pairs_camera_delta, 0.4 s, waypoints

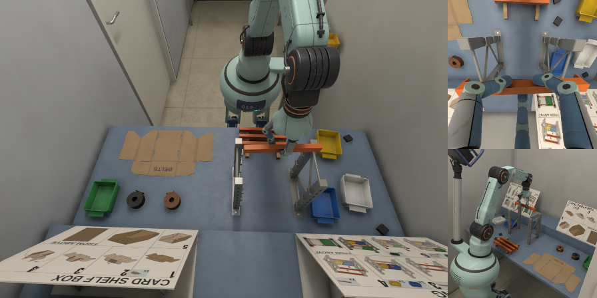R 166 -6 588, 3 56 83, 85 41 -31, 31, tips 0 -29 146, 26 13 147, -11 7 150. Base. Camera 842, -2 -52 -86

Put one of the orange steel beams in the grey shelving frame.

position x=+2 y=+86 z=+65 rotation rx=+2.5 ry=+0.5 rz=+1.7 grip=-15 thumb thumb_x=+0 thumb_y=+1 thumb_z=+1 index index_x=-2 index_y=+1 index_z=+0 middle middle_x=+8 middle_y=-5 middle_z=-4 | base forward=+0 left=+0 turn_left=+0.0
